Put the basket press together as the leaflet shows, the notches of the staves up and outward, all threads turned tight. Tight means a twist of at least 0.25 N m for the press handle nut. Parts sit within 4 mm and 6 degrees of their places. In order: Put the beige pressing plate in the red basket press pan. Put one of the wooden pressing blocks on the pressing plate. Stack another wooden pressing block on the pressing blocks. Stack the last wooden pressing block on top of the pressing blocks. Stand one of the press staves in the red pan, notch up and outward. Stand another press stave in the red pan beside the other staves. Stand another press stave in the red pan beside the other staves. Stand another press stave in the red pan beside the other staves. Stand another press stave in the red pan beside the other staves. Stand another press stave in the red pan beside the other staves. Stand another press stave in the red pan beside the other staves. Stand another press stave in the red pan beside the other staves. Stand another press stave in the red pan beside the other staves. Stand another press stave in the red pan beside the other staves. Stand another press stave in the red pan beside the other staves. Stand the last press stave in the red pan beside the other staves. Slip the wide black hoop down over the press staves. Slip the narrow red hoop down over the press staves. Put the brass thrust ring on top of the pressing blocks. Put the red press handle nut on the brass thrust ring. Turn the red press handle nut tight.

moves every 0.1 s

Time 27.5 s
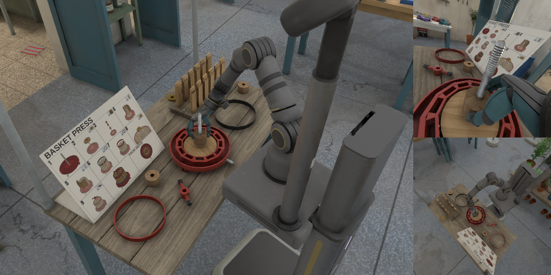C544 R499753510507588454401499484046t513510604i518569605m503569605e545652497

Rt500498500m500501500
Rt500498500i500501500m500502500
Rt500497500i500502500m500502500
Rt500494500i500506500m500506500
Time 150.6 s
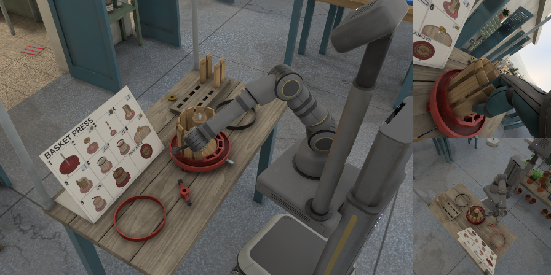C544 R496739484506598519492481598010t513528605i518550606m503549606e564663475

R508505516486501506500
R508507518484501507500
R507508514487500506500
R504509510491500504500
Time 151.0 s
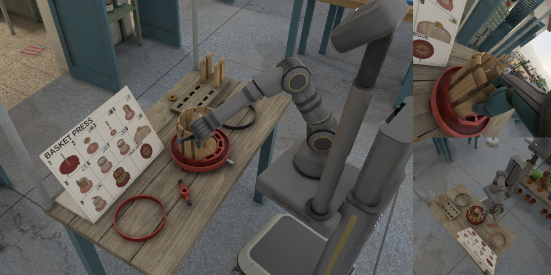C544 R498741488500600504494496600010t513528605i518550606m503549606e570659479

R503507506495500502500
R501505503
hold
hold
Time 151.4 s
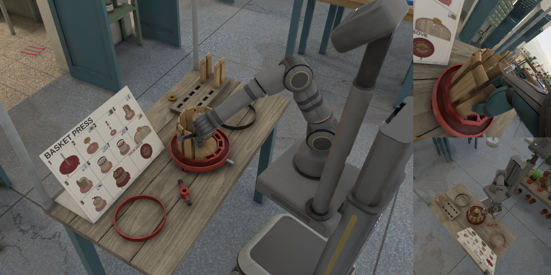C544 R499743489498600499494501600010t513528605i518550606m503549606e571659480

hold
R501500501
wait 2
R500500501t500503499i500498499m500499500
Rt500499500i500500501m500499500
Ri500501500m500501500
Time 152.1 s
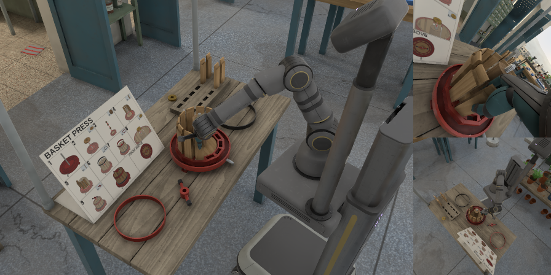C544 R499743489498600499494500600010t513527605i518550605m503550606e571659480

Rt500499500i500502500m500502500
Rt500498500i500503500m500503500
Rt500497500i500503500m500503500
Rt500493500i500507500m500508500
Rt500495499m500507499
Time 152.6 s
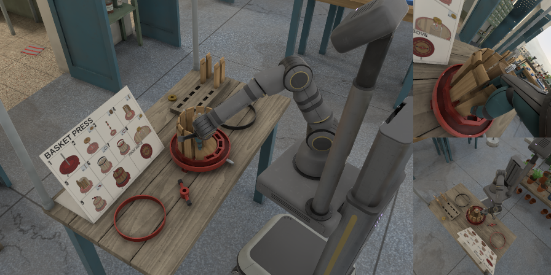C544 R499744489498600499494500600022t512522605i518556606m503556606e571659480

hold
hold
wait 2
R501493501t500499500
R501483501
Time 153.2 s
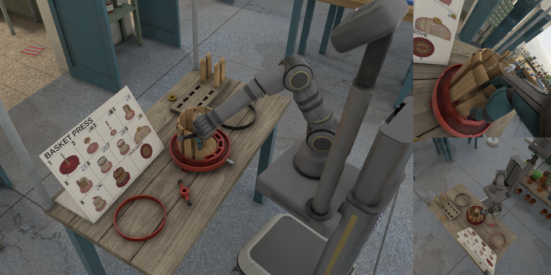C544 R499743489498600499494500600027t512520604i518559606m503559605e571659480

R500467501500500499500
R500453501
R500443501
R500438501501500499500
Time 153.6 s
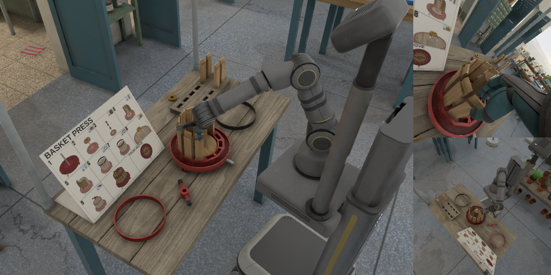C544 R499729489499600500494500600027t512519604i518559606m503559605e575656479

R501442501
R501452501
R501466501
hold
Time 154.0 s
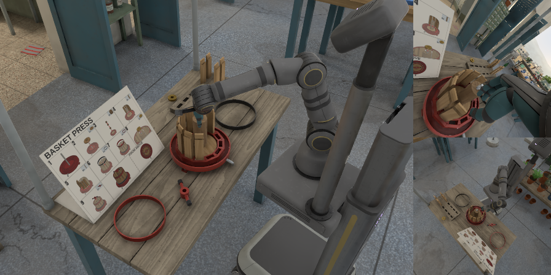C544 R499714489500600500494500600027t512519604i518559606m503559605e579654478

R500492501
hold
hold
hold
B501497500
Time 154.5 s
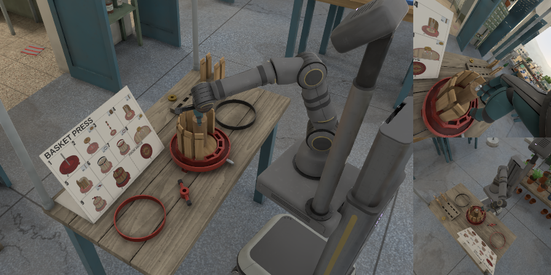C544 R499713489500600501494499600027t512519604i518559606m503559605e579654478

B504489500
B509477500
R501499503499500500500 B514464500
B518452501
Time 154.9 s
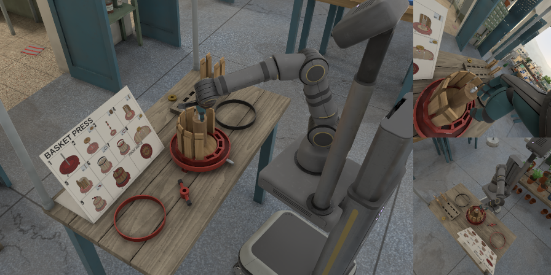C544 R502713497500600501494499600027t512519604i518559606m503559605e583654486

B521444501
B523438501
B525436500
B525436500
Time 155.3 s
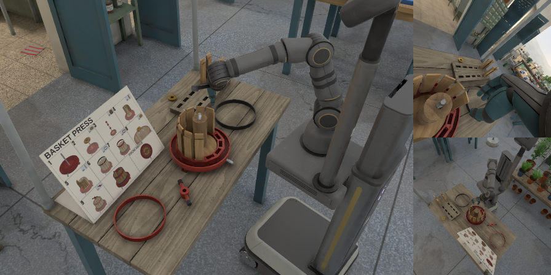C544 R512713520500600500494500600027t512519604i518559606m503559605e592654509

B523439500
B521444501
B518452501
B514463501
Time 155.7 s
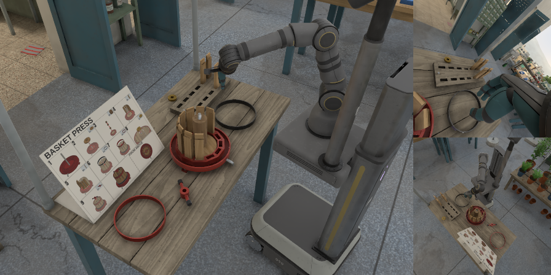C544 R521713542500600500494500600027t512519604i518559606m503559605e601654531

B509476500
B504489500
hold
R500500499
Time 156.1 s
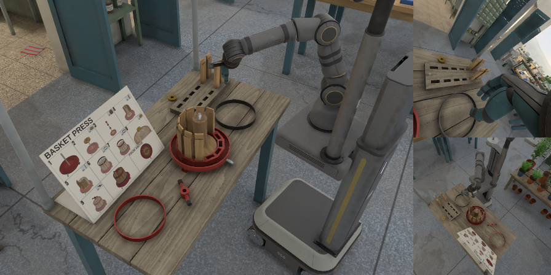C544 R523713548500600500494500600027t512519604i518559606m503559605e604654537

hold
hold
hold
hold
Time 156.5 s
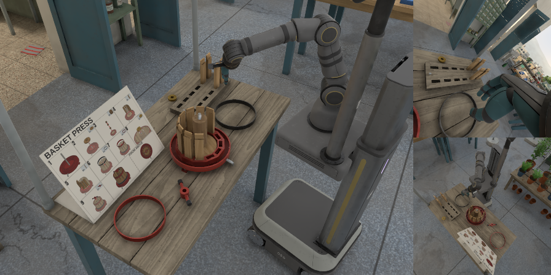C544 R523713548500600500494500600027t512519604i518559606m503559605e604654537

R499502513500495500500
R498506527500489500500
R496510545500481500500
R495513558500475500500
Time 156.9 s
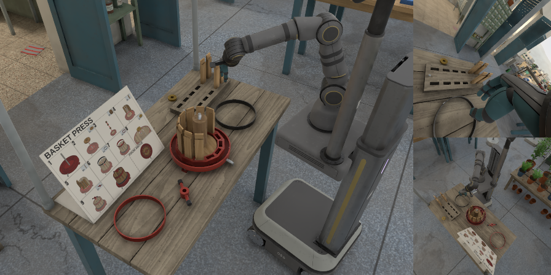C544 R522715556500600500481500598027t512519604i518559606m503559605e606654538

R494514565500472500500
R495515569500470500500
R495515569500470501500
R494515569500470501500
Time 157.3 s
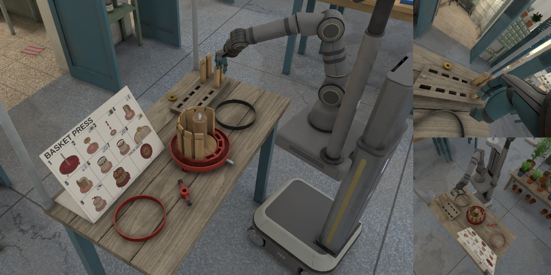C544 R520720577501600500451501587027t512519604i518559606m503559605e610653541

R494515569500470501500
R493516569500470501500
R494516570500470501500
R494518567501471501500
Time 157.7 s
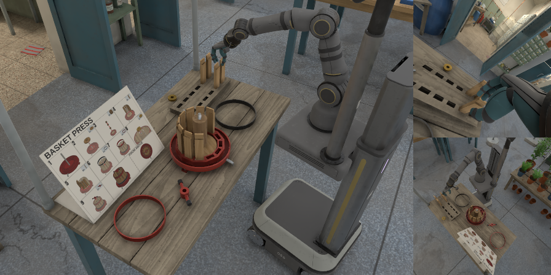C544 R518724596501600499428501570027t512519604i518559606m503559605e607655550

R496527555501476501500
R497539539501483501500i500499499
R499549521t500501500
R500553510
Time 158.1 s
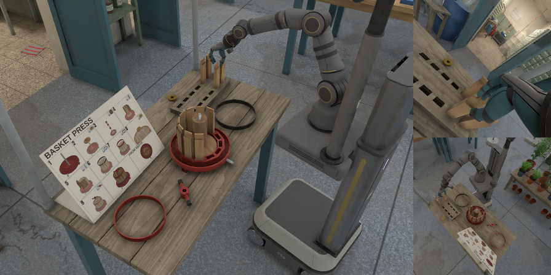C544 R517737611500600500415500552027t512520604i518558605m503559605e604661563

R500548503
R500539500500499500500
R500525500
R501512500
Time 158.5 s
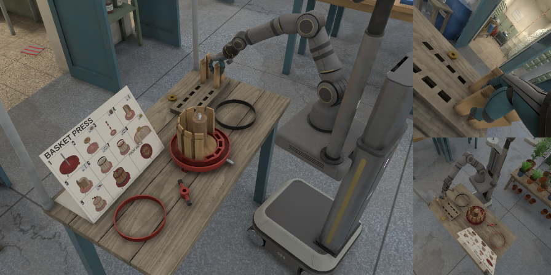C544 R517749611500600500414500551026t512520604i518558605m503559605e601665567

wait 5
R500500500
hold
hold
Rt500504500i500497500m500495500
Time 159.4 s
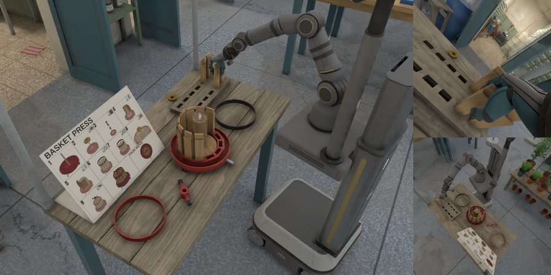C544 R517750611500600500414500551026t512520604i518558605m503559605e600665567

hold
R500499500i500497500
Rt500503500i500497500m500495500
Rt500503500i500497500m500495500
